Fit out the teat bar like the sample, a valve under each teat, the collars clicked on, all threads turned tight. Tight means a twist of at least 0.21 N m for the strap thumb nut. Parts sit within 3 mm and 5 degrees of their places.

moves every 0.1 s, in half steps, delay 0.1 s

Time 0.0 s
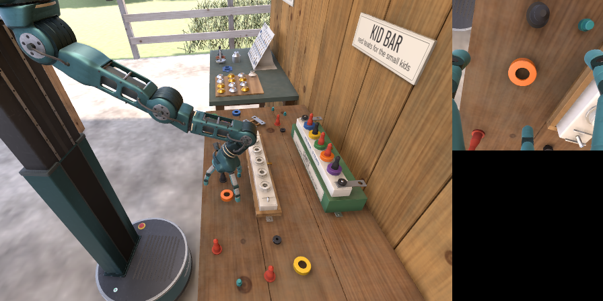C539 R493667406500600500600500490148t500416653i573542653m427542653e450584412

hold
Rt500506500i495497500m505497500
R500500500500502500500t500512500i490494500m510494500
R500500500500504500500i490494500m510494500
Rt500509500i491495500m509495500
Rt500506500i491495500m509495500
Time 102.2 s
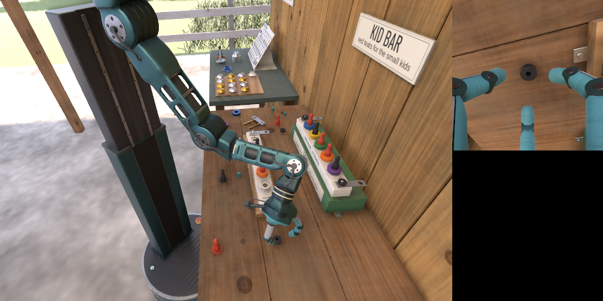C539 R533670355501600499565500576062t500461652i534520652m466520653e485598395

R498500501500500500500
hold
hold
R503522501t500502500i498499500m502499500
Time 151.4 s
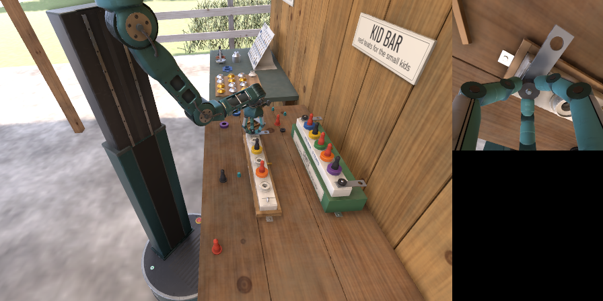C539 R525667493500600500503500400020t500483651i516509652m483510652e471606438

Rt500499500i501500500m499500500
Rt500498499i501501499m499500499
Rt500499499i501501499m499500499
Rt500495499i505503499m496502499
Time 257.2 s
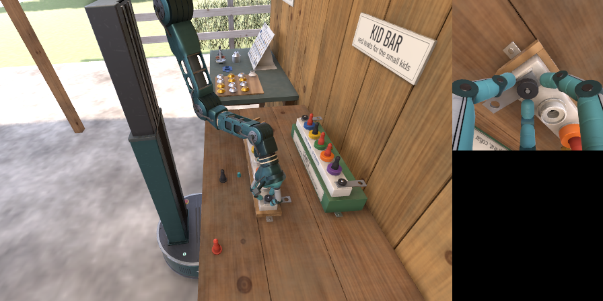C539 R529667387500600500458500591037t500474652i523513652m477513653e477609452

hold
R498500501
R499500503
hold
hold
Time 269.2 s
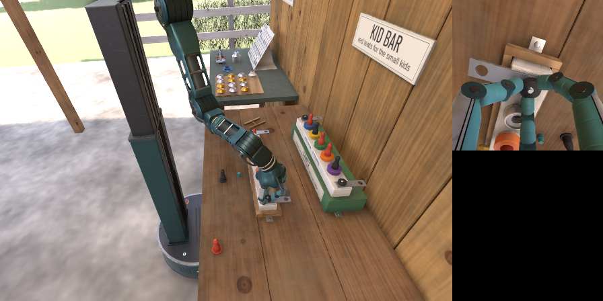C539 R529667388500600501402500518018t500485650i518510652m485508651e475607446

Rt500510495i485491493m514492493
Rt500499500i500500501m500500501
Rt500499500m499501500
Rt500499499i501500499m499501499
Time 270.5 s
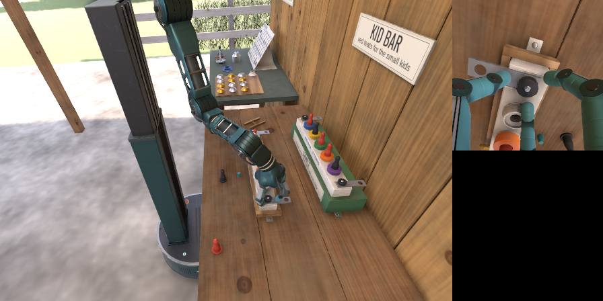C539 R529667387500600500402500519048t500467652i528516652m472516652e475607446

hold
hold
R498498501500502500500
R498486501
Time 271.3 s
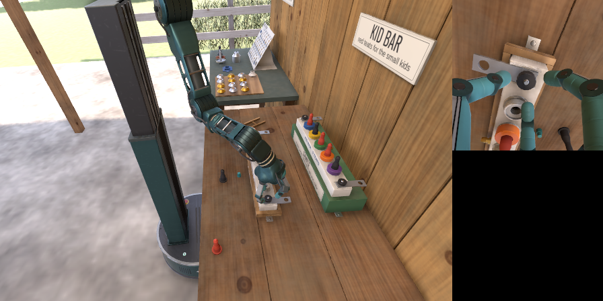C539 R527662387500600500402500520048t500467652i528516652m472516652e474607446

R454496460500512500500
R436500447500514500500
R422500438500516500500
R418500433500518500500
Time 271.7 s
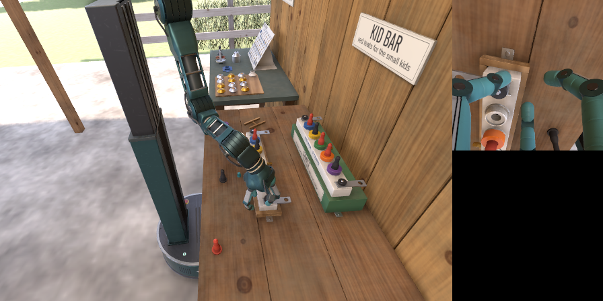C539 R514661376500600500405500531048t500467652i528516652m472516652e471606442

R420500433500518500500
R421500434501518502500
R421500434501518502500
R422500436498518501500
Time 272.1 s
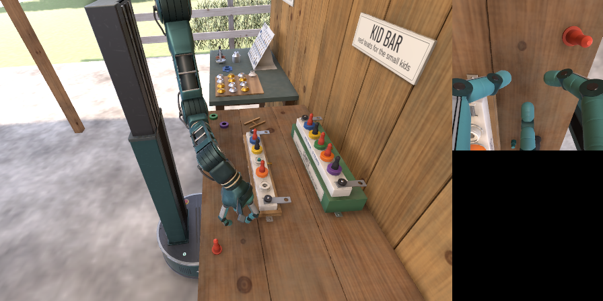C539 R496661361500600501410500543048t500467652i528516652m472516652e466603433

R426498441498518501500
R441498453498514501500
R458500465500508500500
R478506482500504500500
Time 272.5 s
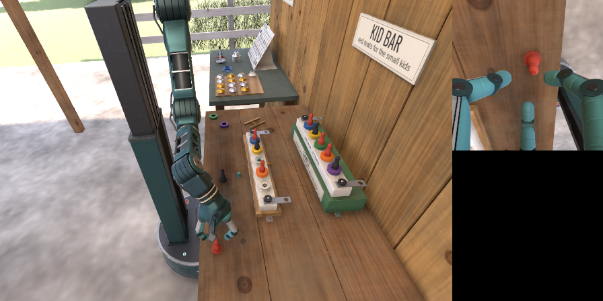C539 R483661350500600501415500553048t500467652i528516652m472516652e461598425

R492510493498502501500
R500508500
hold
hold
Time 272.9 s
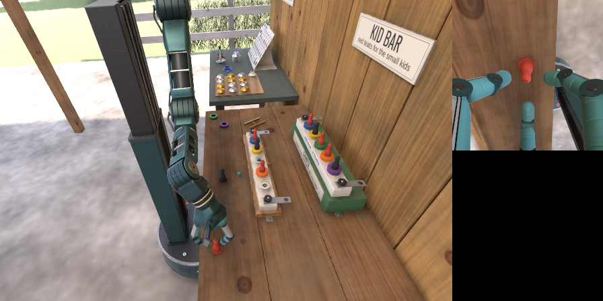C539 R482663349500600500415500553048t500467652i528516652m472516652e461598424

hold
R502526499t500505500i496498500m504498500
R502550499
R502558499m504498500
R502558499t500505500i496498500m504498500
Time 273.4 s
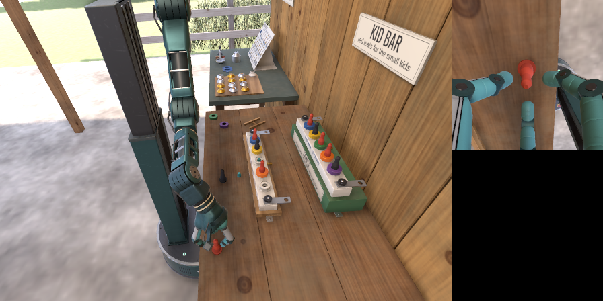C539 R482670349500600500415500553040t500472652i525514652m475514652e461596422

R502546499t500505500i496498500m504498500
R500528500i496498500m504498500
R500514500500498500500t500505500i496498500m504498500
Rt500505500i496498500m504498500
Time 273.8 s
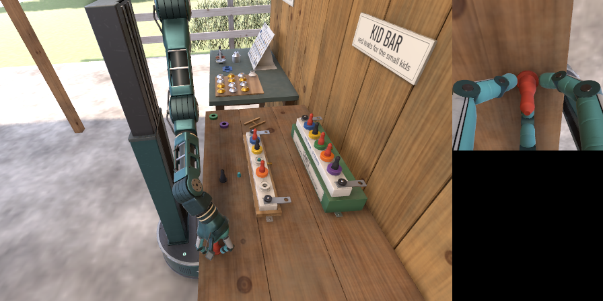C539 R482679349500600500415500553031t500477652i521512652m479512652e462592417

R500500500i496498500m504498500
R500500500500502500500t500505500i496498500m504498500
R500500500500500500500t500505500i496498500m504498500
Ri496498500m504497500
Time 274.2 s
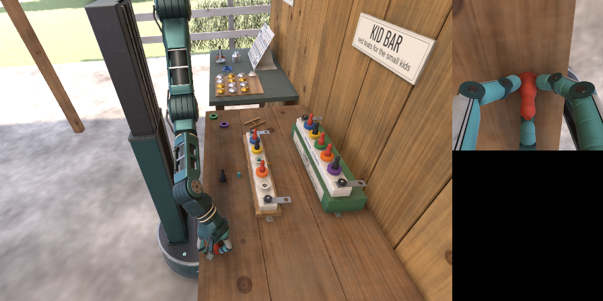C539 R482679349500600500415500553021t500482652i517510652m483510653e462592417

Rt500501499i499499499m502499499
R500496500500502500500t500504498i495497497m506497497
R500484500t500507496i491495495m510494494
R501466502t500509496i489494495m511493494
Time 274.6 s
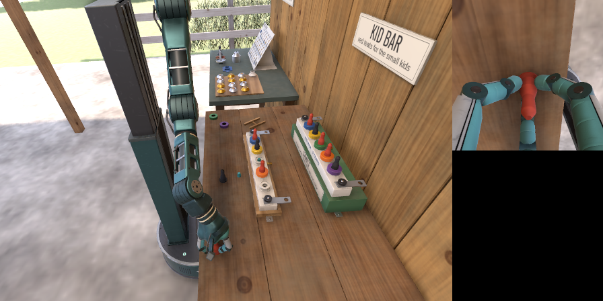C539 R482678349500600500415500553019t500483652i516509652m484509653e462593418

R504438509
R509416518500498500500
R516410537500494500500t500507497i491495496m509495496
R525412555500492500500i490494495m510494495
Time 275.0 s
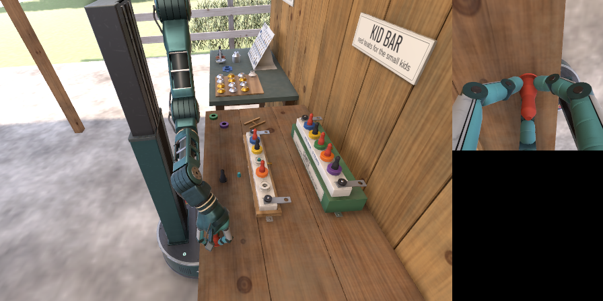C539 R484664352500600500415500552017t500484652i515509652m485509652e461600428

R533420566500490500500
R537432575503488501500
R543452586503486501500
R548472592502484499500
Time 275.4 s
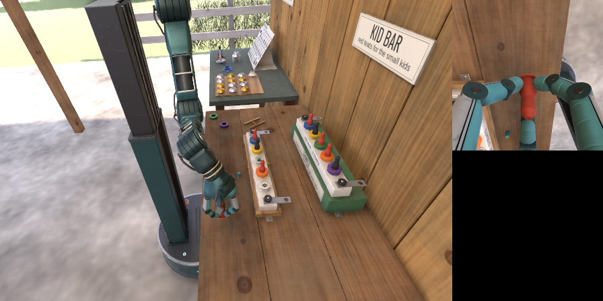C539 R491647367500600499411500545016t500484652i515509652m486508652e463607440

R550488596502484499500
R549498599502484499500
R549502599502484499500
R549500599502486499500
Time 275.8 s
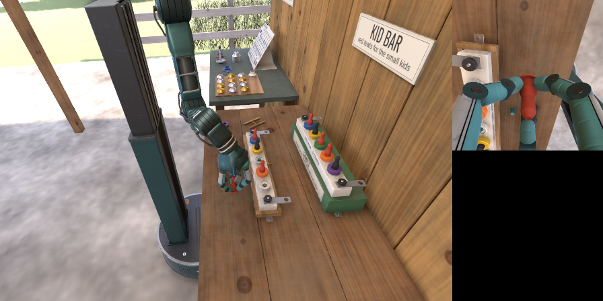C539 R501645388500600499406500534016t500484652i515508652m486508652e464612454

R548500597503486501500
R548502597503484501500t500506497i493495496m507495496
R548500597500484500500t500505498i494496497m506496497
R548500597499484498500i494496497
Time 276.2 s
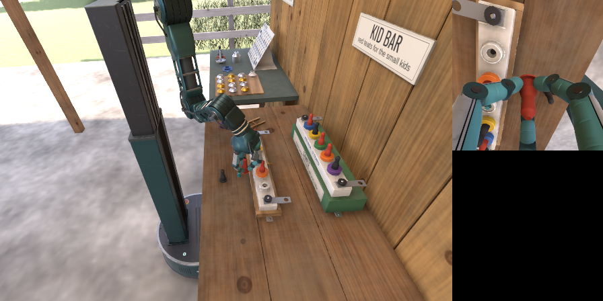C539 R512645410499600500403499523016t500484652i515508652m486508652e462614466

R548500597502486499500i494496497m506496497
R544502594502486499500i494496497m506496497
R542510584502486499500
R535524570502488499500
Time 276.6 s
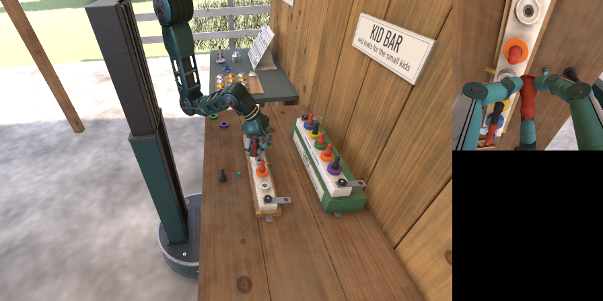C539 R522645431500600499401500512016t500484652i515508652m485508652e459615473

R523546547
R512560525502496499500
R505550511t500506497i493495496m507495496
R501534502t500507497i492494496m508495496
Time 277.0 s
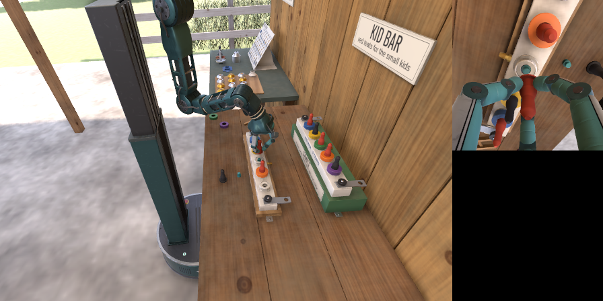C539 R527655440499600500400499507016t500484652i515508652m485508652e455615475

R499518498t500506497i494495496m507495496
Rt500505498i495496497m505496497
Ri495496497m505496497
Ri495495497m505496497
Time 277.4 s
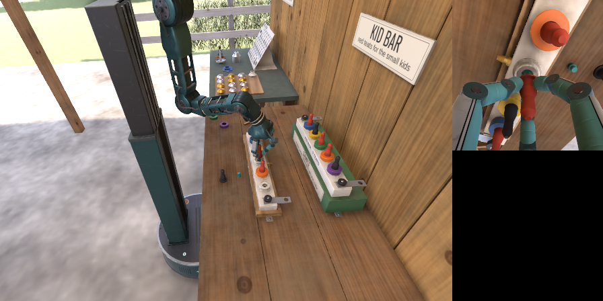C539 R527659440500600500400500507017t500484652i515509652m485508652e455615476

Ri494495497m505496497
Ri495495497m505496497
Ri495495497m505496497
R502498499i495495497m505496497
Ri495495497m505496497
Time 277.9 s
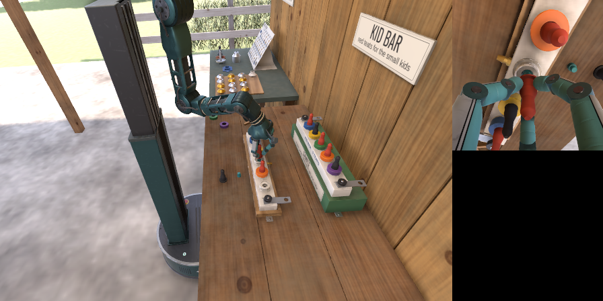C539 R527659440500600500400500507017t500484652i515509652m485509652e455615476

Ri495495497m505496497
Ri495495497m505496497
Ri495495497m505496498
R500506500i495495497m505496498
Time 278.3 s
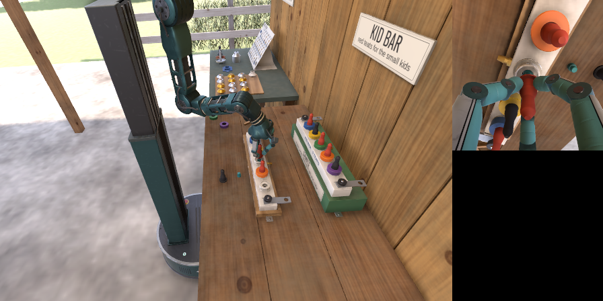C539 R527658440500600500400500507017t500484652i515509652m485509651e455615476

R500516500i495495497m505496498
R500522500i495495497m506495497
R500520500i495495497m506495497
R500516500i495495497m505495497
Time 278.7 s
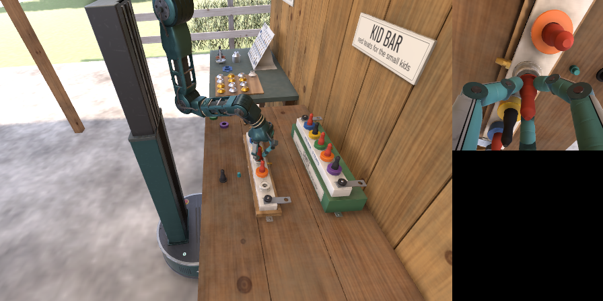C539 R527662440500600500400500507017t500484652i515509652m485509652e454615476

R500512500i495495497m505495497
R500508500i495495497m505495497
Ri495495497m505495497
Ri495495497m505495497
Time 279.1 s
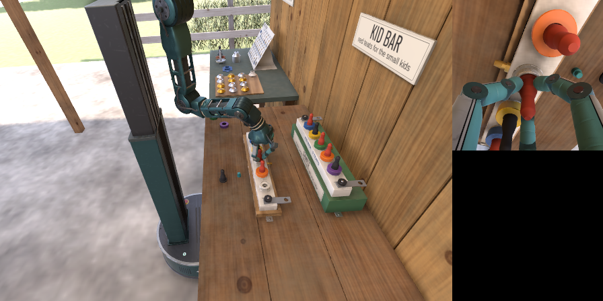C539 R527664440500600500400500507017t500484652i515509652m485509652e454615476

Ri495495497m505495497
Ri495495497m505496497
Rt500503499i497497499m503498499
R501500502500498500500t500499500i499500500m500500501
Ri501500500m499500500
R500500500500500500500t500498500i501501500m499501500
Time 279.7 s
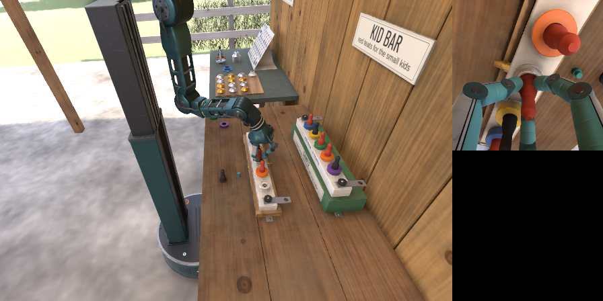C539 R527664440500600500400500506019t500483652i516509652m484509653e454615476

Rt500498499i502501499m498501499
Rt500497500i503502500m498501500
Rt500491500i508504500m493504500
Rt500486501i512507501m488507501
R500492500500502500500t500482500i516509500m484509500
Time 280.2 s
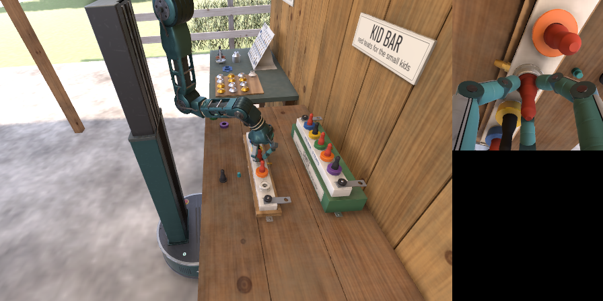C539 R527664440500600500400500506030t500477652i521512652m480512652e454615476

R500476500t500483500i515509500m484509500
R500450500i510506500
R500426500t500494500
R498424510500496500500m498501500
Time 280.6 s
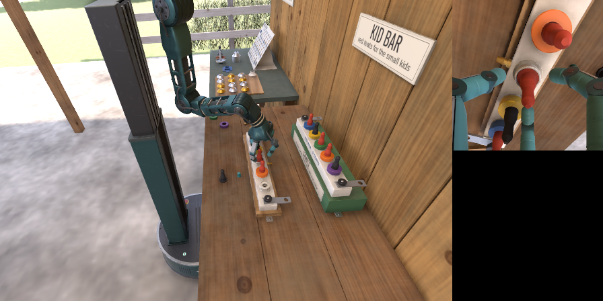C539 R527656440500600500400500507067t500458652i536521652m464521652e456615475

R497444526500490500500
R493468548500482500500
R487488573501474502500
R483498591501466502500
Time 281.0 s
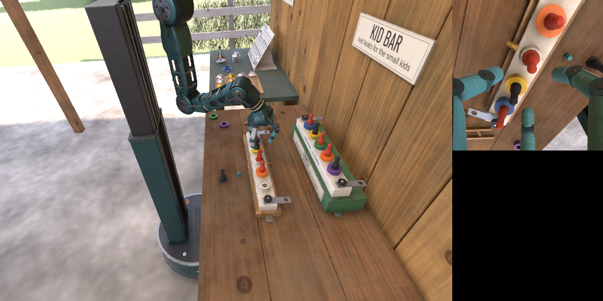C539 R526646448500600500400500497069t500457652i537521652m463522652e454615476

R479502597500464500500
R476502596500464500500
R474500596502462499500
R473500594503462501500
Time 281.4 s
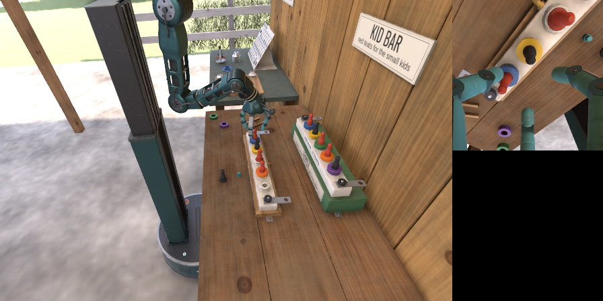C539 R521646469500600499405500470069t500457652i537521652m463522652e444614477

R470500593503464501500
R467500592502464499500
R465500591502462499500
R462500590503462501500
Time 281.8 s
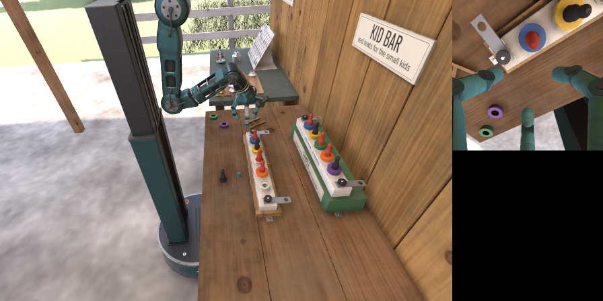C539 R514646489500600499417500444069t500457652i537521652m463522652e438613472

R460502591503464501500
R459502589503464501500
R457500588503464501500
R454500587503464501500
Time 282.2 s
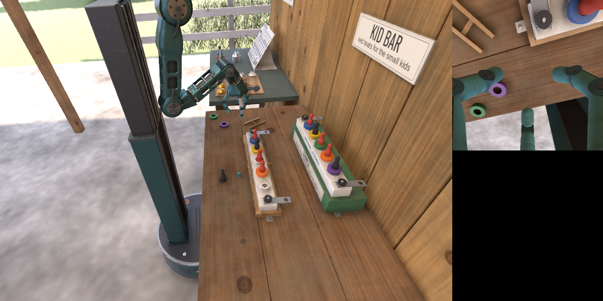C539 R505646509500600499436500423069t500457652i537521652m463522652e440613465

R451500587501462502500
R449500586501462502500
R446502585503462501500
R443512584503464501500
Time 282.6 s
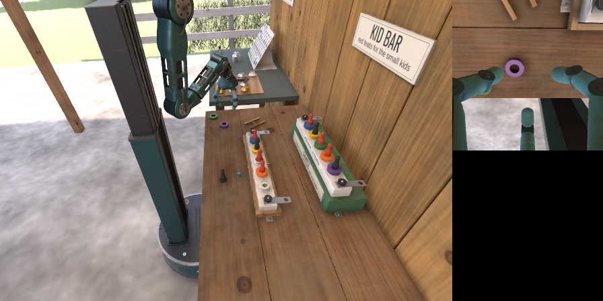C539 R493646528500600499461499408069t500457652i537521652m463522652e448614465

R442528582501464502500
R444546577501466502500
R445562570503468501500
R451572560503472501500
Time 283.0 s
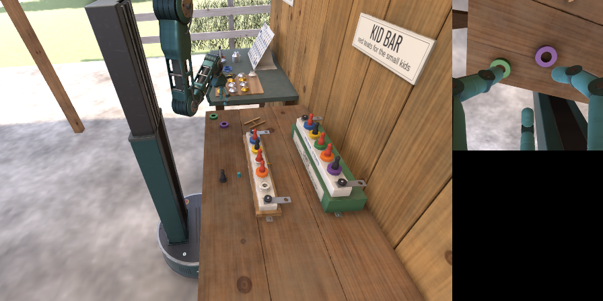C539 R480653545500600499487499401069t500457652i537521652m463522652e454614470

R460578549503478501500
R472570534503484501500
R487550518
R496528506
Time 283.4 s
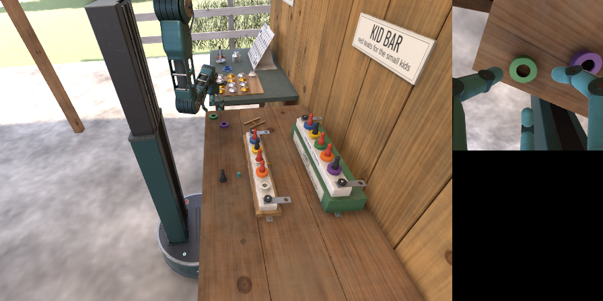C539 R472669554500600499502499400069t500457652i537521652m463522652e455615473

hold
R502502499
hold
hold
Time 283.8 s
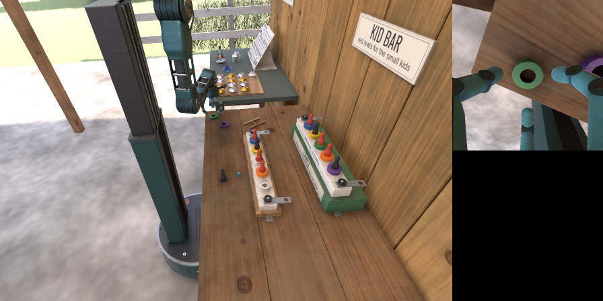C539 R472671554500600500502500400069t500457652i537521652m463522652e455615473

R500522500t500505500i496498500m504498500
R500542500
R500546500t500505500i496498500m504498500
R500540500500498500500t500505500i496498500m504497500
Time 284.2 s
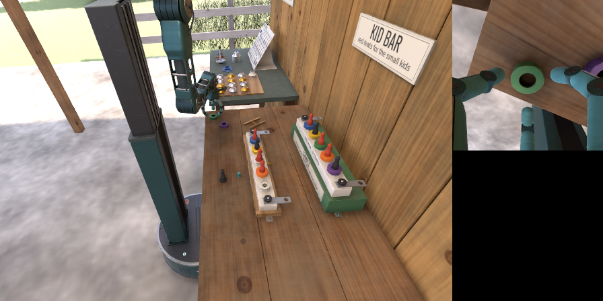C539 R472677554500600500502500400063t500461652i534520652m465520652e455615473

R500524500t500505500i496498500m504497500
R500506500500498500500t500505500i496498500m504497500
Rt500505500i496498500m504497500
R500500500t500505500i496498500m504498500
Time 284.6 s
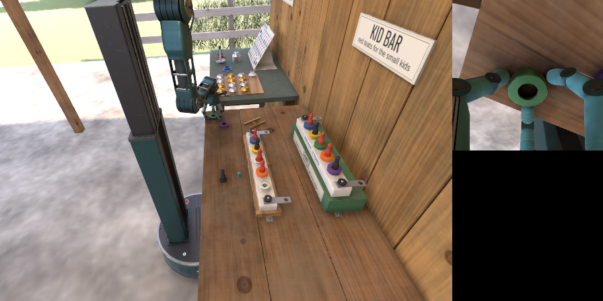C539 R472681554500600500503500400052t500466652i530518652m470517652e455615473

Rt500505500i496498500m504498500
Rt500502500i496498500m504497500
Rt500508497i490494496m511494496
R500498500500502500500t500524489i470483484m530483483
R500484500t500537478i456475467m544475466
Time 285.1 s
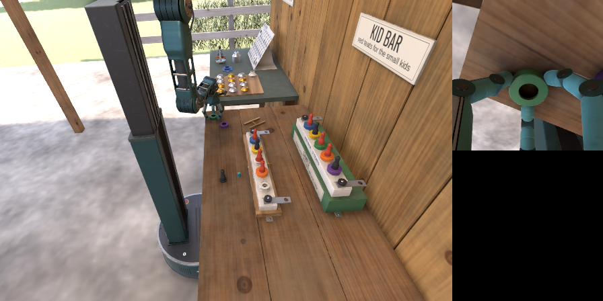C539 R472681554500600500503500400045t500470652i527516652m473516653e455615473

R502466499t500540475i453473461m547473460
R506440495500502500500t500538476m546474462
R512420488500506500500t500537477
R524412472500512500500
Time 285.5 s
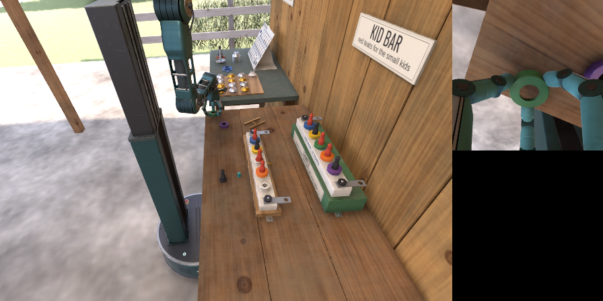C539 R473671553500600500501500400042t500473651i527515652m474515651e455615472

R537414457498520501500
R545420447498524501500
R550430439500526500500
R556446432499530498500
